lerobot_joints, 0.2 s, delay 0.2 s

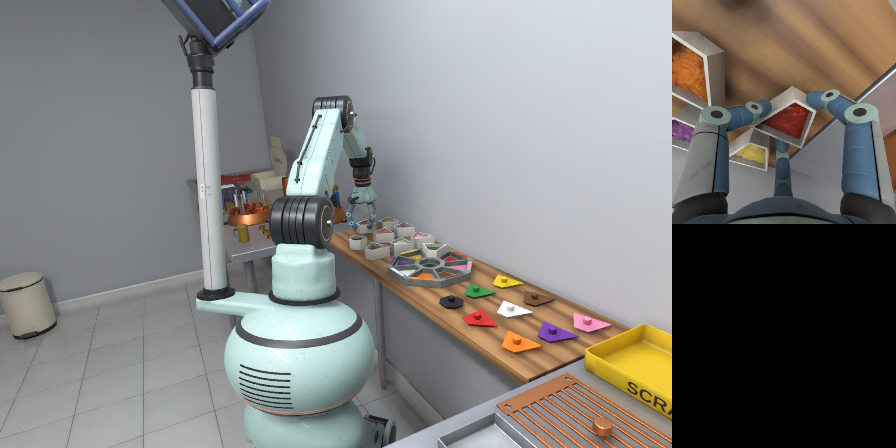R joints -5 39 76 -1 55 -43, 577 51 38, 1 0 -100, 67 74 0, 52, tips 0 -25 145, 34 17 146, -35 18 146. Torso joints 217. Camera -854 -420 512, 88 36 -29, 36 -93 -9
{"j1.pos": -4.9, "j2.pos": 39.2, "j3.pos": 75.7, "j4.pos": -1.1, "j5.pos": 54.7, "j6.pos": -42.6, "grip.pos": 37, "thumb_x.pos": 0.0, "thumb_y.pos": -24.7, "thumb_z.pos": 145.0, "index_x.pos": 34.3, "index_y.pos": 16.8, "index_z.pos": 146.1, "middle_x.pos": -34.8, "middle_y.pos": 17.5, "middle_z.pos": 146.2, "t1.pos": 217.1}

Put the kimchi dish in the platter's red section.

{"j1.pos": -0.7, "j2.pos": 30.7, "j3.pos": 83.6, "j4.pos": -0.1, "j5.pos": 55.3, "j6.pos": -47.3, "grip.pos": 26, "thumb_x.pos": 0.0, "thumb_y.pos": -19.8, "thumb_z.pos": 142.8, "index_x.pos": 20.3, "index_y.pos": 13.8, "index_z.pos": 143.1, "middle_x.pos": -20.7, "middle_y.pos": 12.5, "middle_z.pos": 142.4, "t1.pos": 217.1}
